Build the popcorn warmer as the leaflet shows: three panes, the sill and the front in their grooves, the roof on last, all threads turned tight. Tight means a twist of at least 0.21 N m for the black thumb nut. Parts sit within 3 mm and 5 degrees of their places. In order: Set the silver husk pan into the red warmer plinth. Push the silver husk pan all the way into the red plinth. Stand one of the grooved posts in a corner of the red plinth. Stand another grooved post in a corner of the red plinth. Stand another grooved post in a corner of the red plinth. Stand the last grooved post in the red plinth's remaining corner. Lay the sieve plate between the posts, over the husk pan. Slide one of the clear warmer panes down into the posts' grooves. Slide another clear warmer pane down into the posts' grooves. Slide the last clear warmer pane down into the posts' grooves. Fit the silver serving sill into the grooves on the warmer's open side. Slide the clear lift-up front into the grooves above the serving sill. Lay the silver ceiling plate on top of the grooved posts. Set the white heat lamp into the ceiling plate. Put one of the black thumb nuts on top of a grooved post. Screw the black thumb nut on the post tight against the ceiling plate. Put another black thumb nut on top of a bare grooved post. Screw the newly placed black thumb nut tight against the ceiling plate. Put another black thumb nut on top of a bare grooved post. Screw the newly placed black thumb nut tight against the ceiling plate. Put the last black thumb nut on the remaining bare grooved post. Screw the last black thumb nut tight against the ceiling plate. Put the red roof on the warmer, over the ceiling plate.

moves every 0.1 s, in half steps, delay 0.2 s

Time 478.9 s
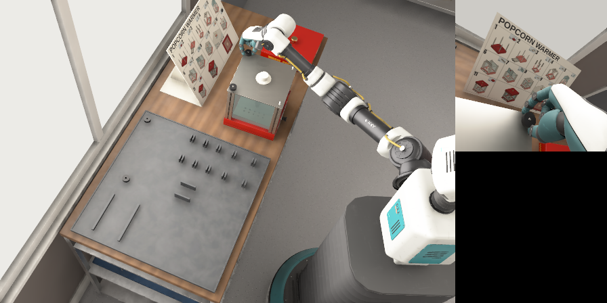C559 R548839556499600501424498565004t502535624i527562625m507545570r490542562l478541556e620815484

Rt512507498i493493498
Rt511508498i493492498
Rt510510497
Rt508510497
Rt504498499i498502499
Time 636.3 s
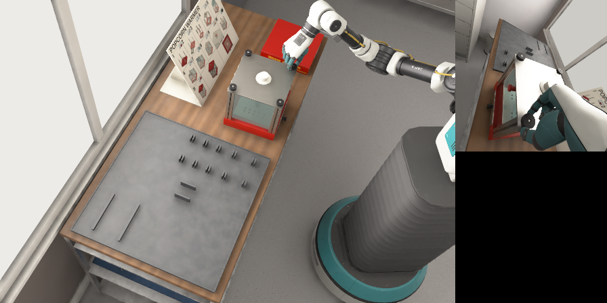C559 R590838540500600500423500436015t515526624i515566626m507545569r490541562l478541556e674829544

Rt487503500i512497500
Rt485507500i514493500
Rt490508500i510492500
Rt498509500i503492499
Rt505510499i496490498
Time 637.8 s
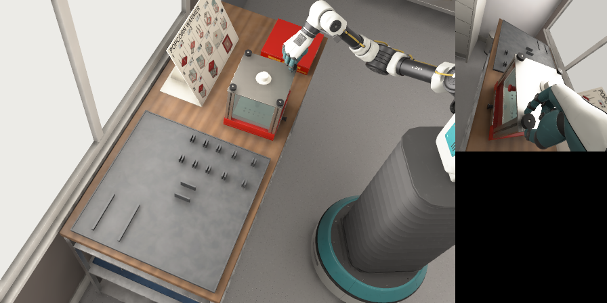C559 R590838540500600500423500436011t509528625i520563626m507545569r490541562l478541556e674830544

Rt504499499i498501499
Rt502496499i499504499
Rt501496499i500504500
Rt496498500i504503500
Rt489501500i510499500
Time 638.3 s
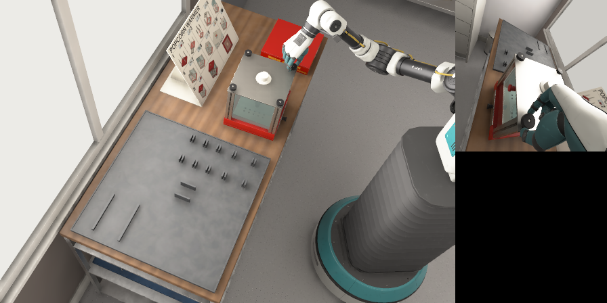C559 R590838540500600500423500436017t515525624i516567625m507545569r490541562l478541556e674829544

Rt485505500i514495500
Rt486508500i512493500
Rt494509500i505492500
Rt502510500i498491499
Rt508511499i494489498
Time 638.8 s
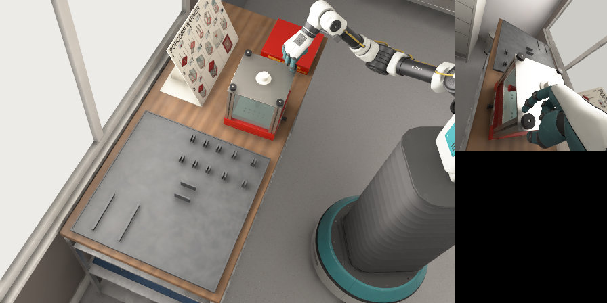C559 R590838540500600500423500437008t498530624i531562626m507545569r490541562l478541556e674829544

Rt510506500
Ri495493498
Rt509505499
Rt510505499i495494497
Rt511506499i494494497
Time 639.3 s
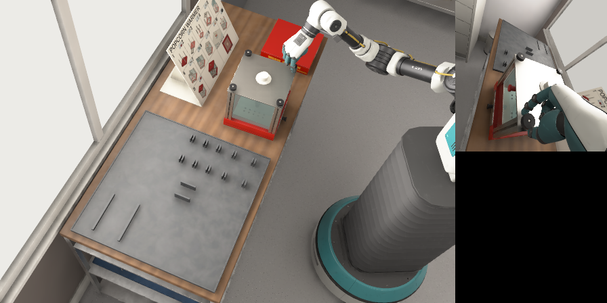C559 R590838540500600500423500436004t502533624i527559626m507545569r490541562l478541556e674829544

Rt512506498i493494497
Rt512507498i493493497
Rt512509497i494492497
Ri496491497
Rt505500500i496500500
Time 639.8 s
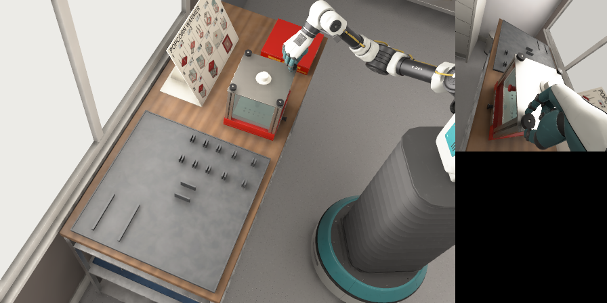C559 R590838540500600500423500436012t510528625i518564626m507545569r490541562l478541556e674829544

Rt503498500i498502500
Rt502496500i499504500
Rt499497500i503503500
Rt492500500i508501500
Rt486504500i513496500
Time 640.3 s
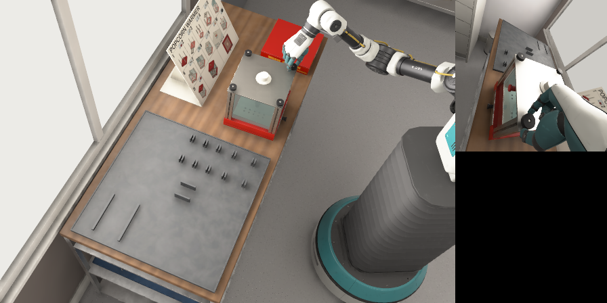C559 R590838540500600500423500437018t514524625i515568626m507545569r490541562l478541556e674829544

Rt486508500i514493500
Rt492508499i509492499
Rt500509500i501492499
Rt506510499i495490498
Rt508510499i493490497
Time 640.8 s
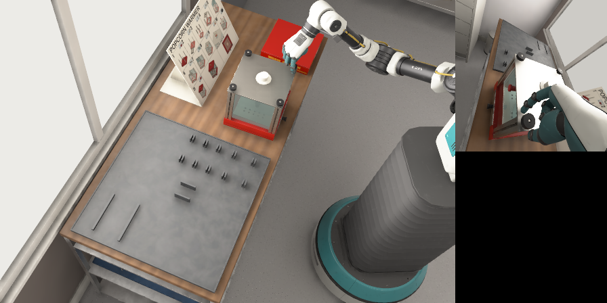C559 R590838540500600500423500437005t499532624i531560626m507545569r490541562l478541556e674829544

Rt509506500i495492498
Ri495493498
Rt510506499i495493497
Rt511506498i494494497
Rt512506498i494493497
Rt512507498i493493497
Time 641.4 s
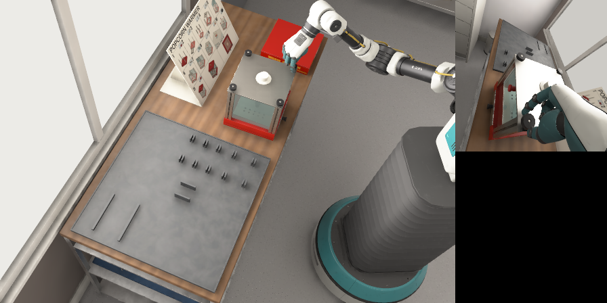C559 R590838540500600500423500436006t503532625i526560626m507545569r490541562l478541556e674829544

Rt512509498i494492497
Ri495491497
Rt509511497i497490497
Rt504499499i498501499
Rt502496499i499504500
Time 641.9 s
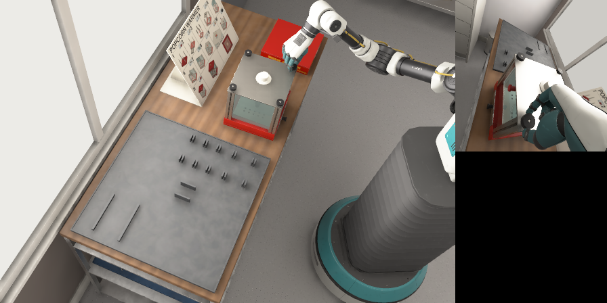C559 R589838540500600500423500436013t512527625i517565626m507545569r490541562l478541556e674829544

Rt500496500i501504500
Rt495498500i506502500
Rt488502500i511498500
Rt485507500i514494500
Rt488509500i510492500
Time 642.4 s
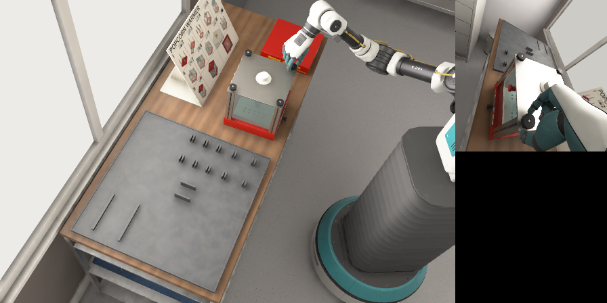C559 R590838540500600500423500437018t512523624i519569626m507545569r490541562l478541556e674829544

Rt496509500i504492500
Rt504510499i497490498
Rt508510499i494489497
Rt509506500i495492498
Rt509505500i495493498
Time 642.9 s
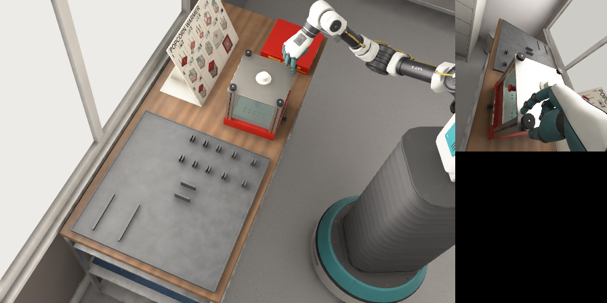C559 R590838540500600500423500437003t500534624i530558626m507545569r490541562l478541556e674829544

Rt510505499
Rt510505499i494494497
Rt510506498i493494497
Rt511507498i493493497
Rt511508498i494493497
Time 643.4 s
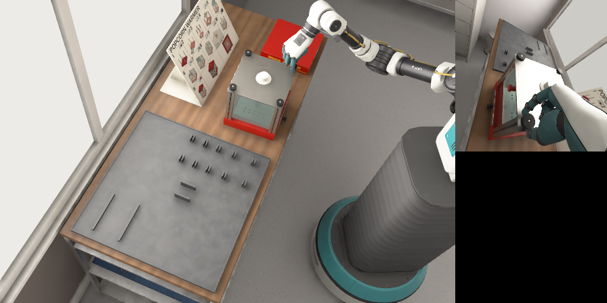C559 R589838540500600500423500436007t504531625i526561626m507545569r490541562l478541556e674829544

Rt510509497i495492497
Rt509510497i496491497
Rt504499500i497501500
Rt502496500i498503500
Rt501495500i500505500
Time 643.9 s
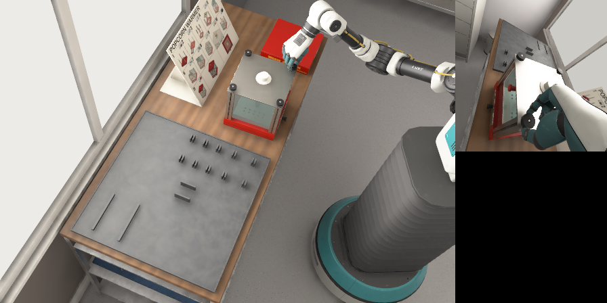C559 R590838540500600500423500436012t513528624i516564626m507545569r490541562l478541556e674829544

Rt497497500i503503500
Rt491500500i509500500
Rt486505500i514495500
Rt486508500i513493500
Rt492509499i507492499
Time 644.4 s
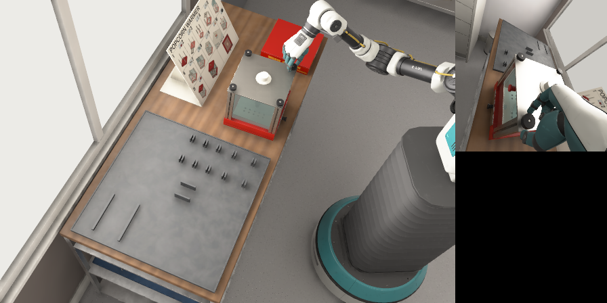C559 R590838540500600500423500437018t509524625i521568626m507545569r490541562l478541556e674829544

Rt501510499i500491498
Rt508511499i495490498
Rt509509499i494490498
Rt509505500i495494499
Ri495494498
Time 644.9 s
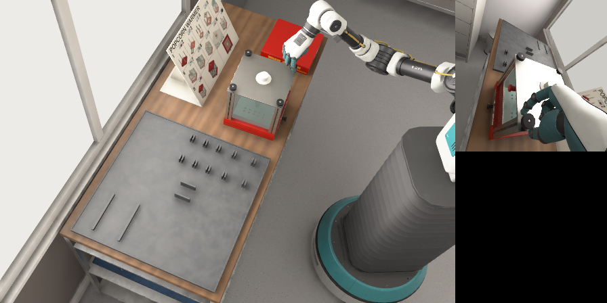C559 R590838540500600500423500437002t501535624i529558625m507545569r490541562l478541556e674829544

Rt510504499i495494497
Rt510505499i494494497
Rt511506498i493494497
Rt512507498i493494497
Rt511508497i494493497
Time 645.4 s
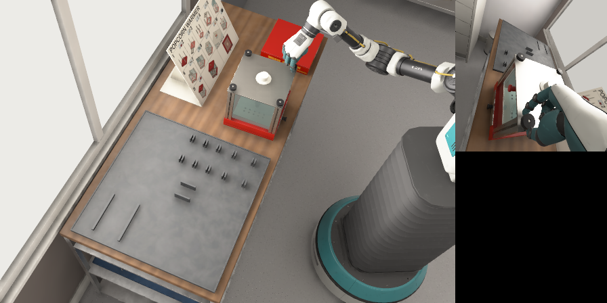C559 R590838540500600500423500436007t504531624i524561626m507545569r490541562l478541556e674829544

Rt510509497i496491497
Ri498491498
Rt503498500i498502500
R503496497t502496500i499505500
Rt499496500i501504500
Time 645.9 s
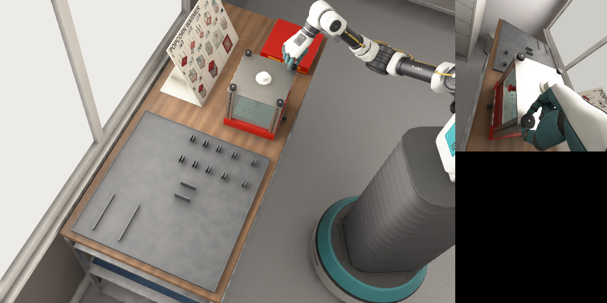C559 R590838540500600500423500436012t514528624i516564626m507545569r490541562l478541556e674829544

Rt494498500i507502500
Rt487503500i512497500
Rt485507500i514494500
Rt490508500i510492500
Rt498509500i503492499
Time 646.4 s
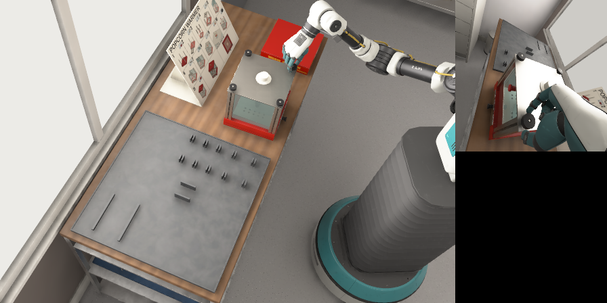C559 R590838540500600500423500437016t506525624i524567626m507545569r490541562l478541556e674830544

Rt505510499i496490498
Rt508510499i494489497
Rt509506500i495493498
Ri495493498
Rt509505499i494494498
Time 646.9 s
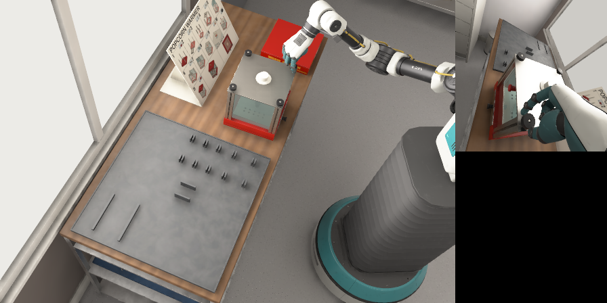C559 R590838540500600500423500437003t501534624i529558626m507545569r490541562l478541556e674830544

Rt510505498i494494497
Rt511506498i494494497
Rt512507498i494493497
Rt512508498i494493497
Ri495492497
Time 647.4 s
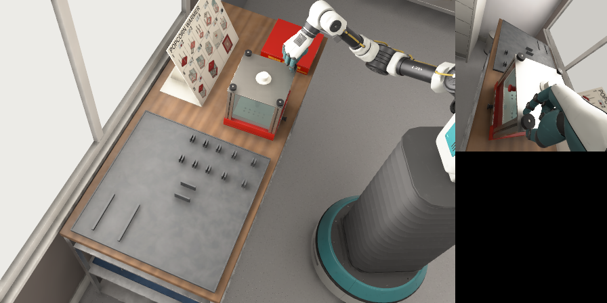C559 R590838540500600500423500436009t506530624i523562626m507545569r490541562l478541556e674830544

Rt509510497i496491497
Rt504500500i497501500
Rt502497500i498504500
Rt501496500i500504500
Rt496498500i504503500
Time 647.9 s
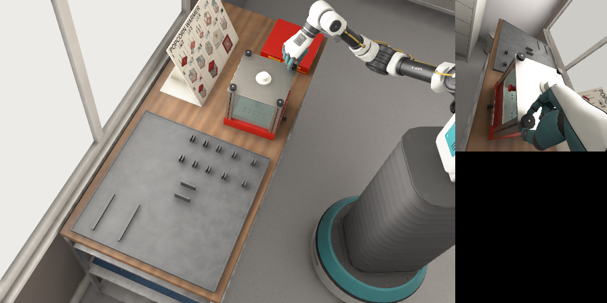C559 R590838540500600500423500436014t514526625i515565626m507545569r490541562l478541556e674830544

Rt489501500i510499500
Rt485505500i514495500
Rt487508500i513493500
Rt495509499i506492499
Rt503510499i499491498
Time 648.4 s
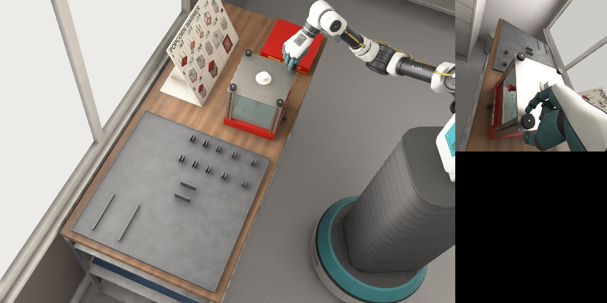C559 R590838540500600500423500437014t502526625i527565626m507545569r490541562l478541556e674830544

Rt508511499i494489498
Rt509506500
Ri495493498
Rt509506499i495493497
Rt510506499i494494497
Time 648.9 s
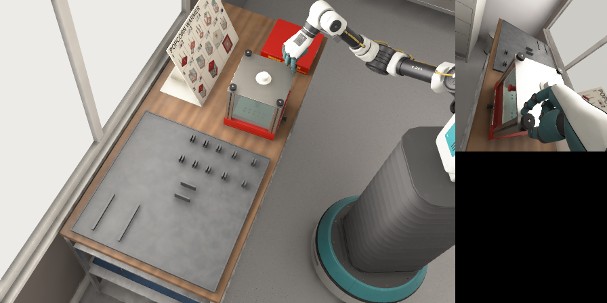C559 R590838540500600500423500437003t501533625i529558626m507545569r490541562l478541556e674829544

Rt511506498i493494497
Rt512506498i493494497
Rt512507497i493493497
Rt511509497i494492497
Rt510510497
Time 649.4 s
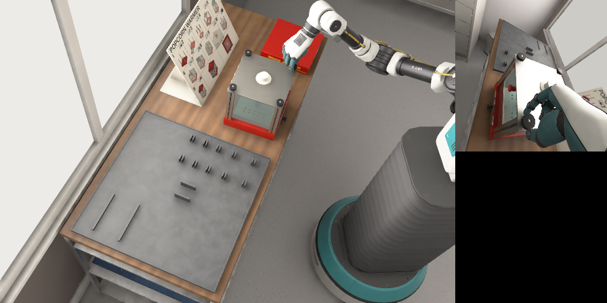C559 R590838540500600500423500436010t506529624i522563626m507545569r490541562l478541556e674830544

Rt505501500i497500500
Rt503498500i498503500
Rt502496500i499504500
Rt499497500i502503500
Rt492500500i508500500
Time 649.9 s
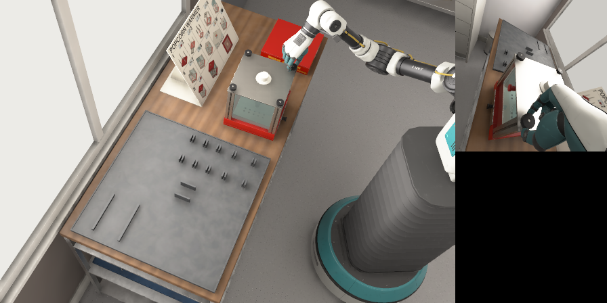C559 R590838540500600500423500436015t514525624i515567626m507545569r490541562l478541556e674829544

Rt486504500i513496500
Rt485508500i514493500
Rt492508500i509493500
Rt500509500i501492499
Rt507510499i495490498
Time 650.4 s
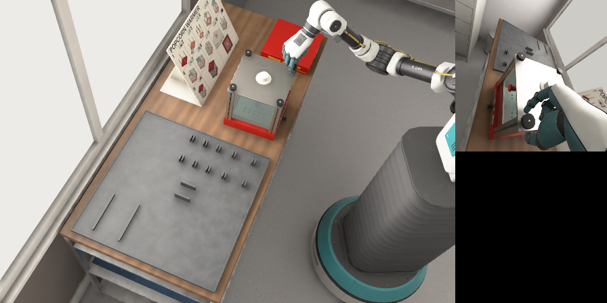C559 R590838540500600500423500437011t499528625i530564626m507545569r490541562l478541556e674830544

Rt508510499i493489497
Rt509506500i495492498
Ri495493498
Rt510506499i495493497
Rt511506498i494493497
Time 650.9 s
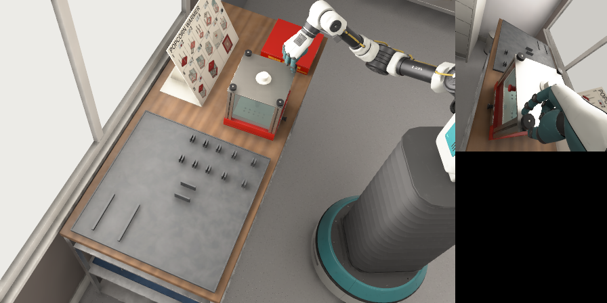C559 R590838540500600500423500437005t501532625i528559626m507545569r490541562l478541556e674830544

Rt512506498i494493497
Rt512507498i493493497
Rt512509498i494492497
Rt510510497i495491497
Rt508511497
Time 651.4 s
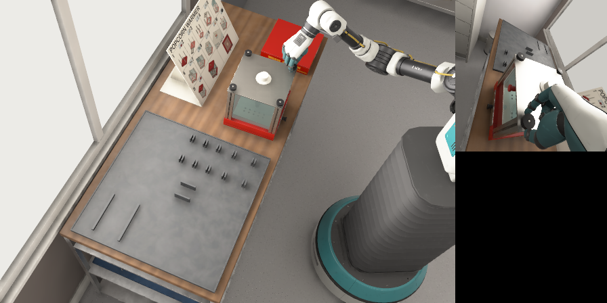C559 R589838540500600500423500436012t510528625i519564626m507545569r490541562l478541556e674830544

R503496497t503499500i498501500
Rt501496500i499504500
Rt500496500i501504500
Rt495498499i506502499
Rt488502500i511498500
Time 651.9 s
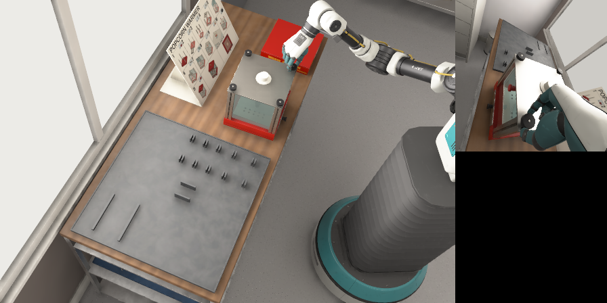C559 R590838540500600500423500436017t515525625i515567626m507545569r490541562l478541556e674830544

Rt485506500i514494500
Rt488508500i510492500
Rt496509499i504492499
Rt504510499i497491498
Rt508510499i494490498
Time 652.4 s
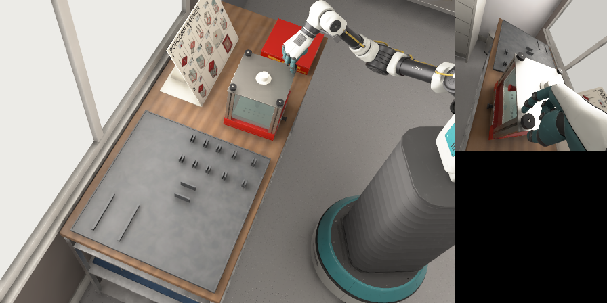C559 R590838540500600500423500437007t499531624i531560626m507545569r490541562l478541556e674830544

Rt509506500i495493498
Rt509505500
Rt509505500i495494498
Rt510505499i494494498
Rt510506498i493494497
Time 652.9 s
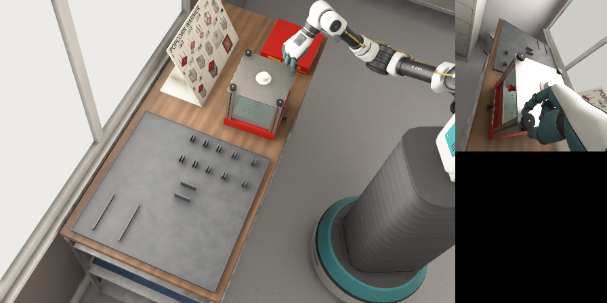C559 R590838540500600500423500436004t503533625i528559626m507545569r490541562l478541556e674830544

Rt511507498i493493497
Rt511508498i494493497
Rt510509497i495492497
Rt509510497
Rt504499500i497501500
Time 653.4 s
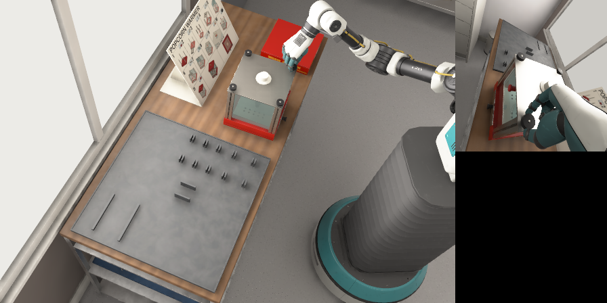C559 R590838540500600500423500436011t511528625i518564626m507545569r490541562l478541556e674830544

Rt503497500i499504500
Rt501495500i499505500
Rt497497500i503503500
Rt490500500i509500500
Rt486505500i514495500
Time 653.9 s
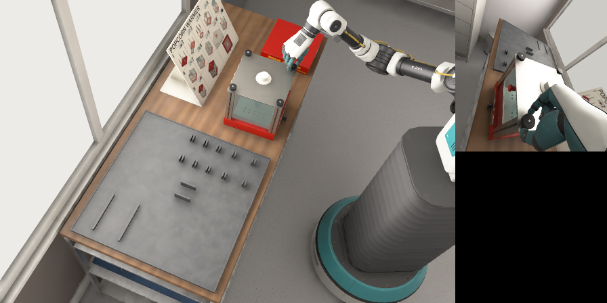C559 R590838540500600500423500436018t514524625i516568626m507545569r490541562l478541556e674830544

Rt486508500i513493500
Rt493508499i507492499
Rt501509499i500491499
Rt507511499i495490498
Rt508509499i494490498
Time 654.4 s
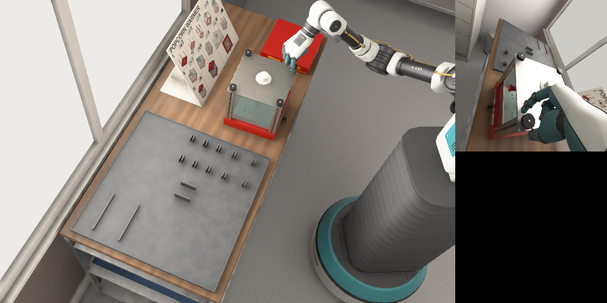C559 R590838540500600500423500437004t499533624i531559625m507545569r490541562l478541556e674830544

Rt508505500i495493498
Rt509505500i495494498
Rt510505499i495494497
Rt511505499i494494497
Rt511506498i493494497
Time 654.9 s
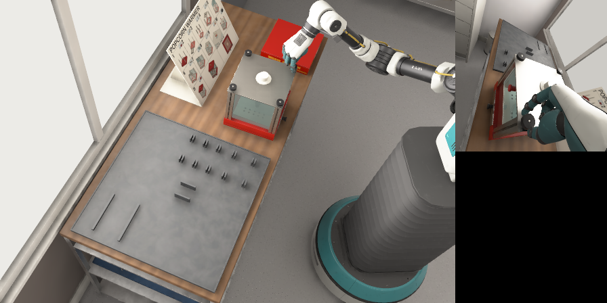C559 R590838540500600500423500436005t503532625i527559626m507545569r490541562l478541556e674830544

Rt511507498i493493497
Rt511508497i494492497
Rt510509497i496491497
hold
Rt503498500i498503500
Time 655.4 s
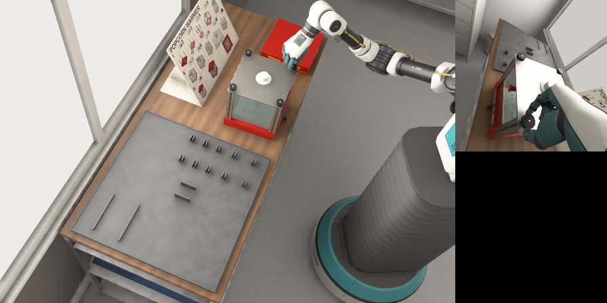C559 R590838540500600500423500436012t512528624i517564626m507545569r490541562l478541556e674830544

Rt502496500i499505500
Rt499496500i501505500
Rt493499500i506502500
Rt487503500i512497500
Rt485507500i514493500
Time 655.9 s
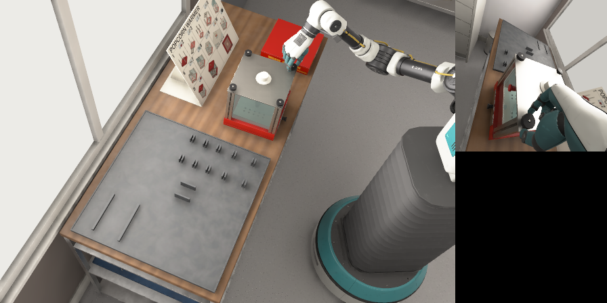C559 R590838540500600500423500437018t513524624i517569626m507545569r490541562l478541556e674830544

Rt490508500i510492500
Rt498509500i503492499
Rt505510499i496490498
Rt509511499i494490497
Rt509506500i495493498
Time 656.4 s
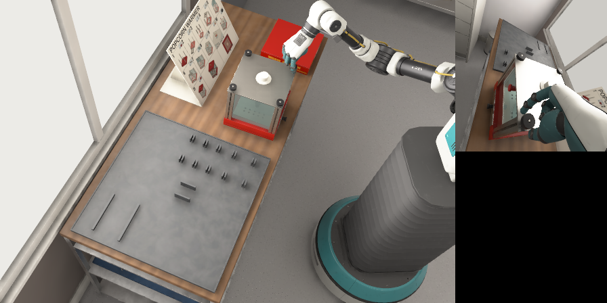C559 R590838540500600500423500437003t500534625i530558626m507545569r490541562l478541556e674830544

Ri495493498
Rt509505499i495494498
Rt510505498i494494497
Rt511506498i493494497
Rt512507498i493493497
